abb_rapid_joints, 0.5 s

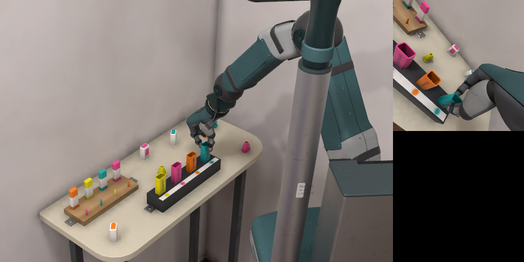R joints -30 24 115 12 -17, 498 261 81, -2 -22 -98, 71 69 -16, 6, tips 16 31 125, 16 60 126, 7 44 68. Torso joints 574. Base. Camera -905 455 1083, 82 -10 -56, -10 -99 3
MoveAbsJ [-30.3,24.3,115.5,11.7,-17.3], vmax, fine, tool0;
g_MoveTo 5.9;
Set_thumb [15.5,31.3,124.5];
Set_index [15.7,60.2,125.8];
Set_middle [6.5,44.2,68.4];
Set_torso [573.8];
Set_base [0.0,0.0,0.0];

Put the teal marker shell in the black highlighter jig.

MoveAbsJ [-30.3,24.4,115.5,11.6,-17.3], vmax, fine, tool0;
g_MoveTo 18.4;
Set_thumb [15.3,24.3,124.6];
Set_index [15.8,69.9,125.9];
Set_middle [6.5,43.2,72.4];
Set_base [0.1,0.0,0.0];
